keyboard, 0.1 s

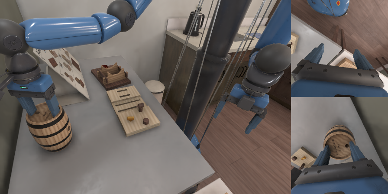R -289 354 334, 0 100 0, -100 0 1, 63. L 330 357 341, -7 99 -10, 80 0 -60, 94. Base. Camera 515, 6 63 78, 100 -9 0

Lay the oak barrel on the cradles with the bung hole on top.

R> r1 z31
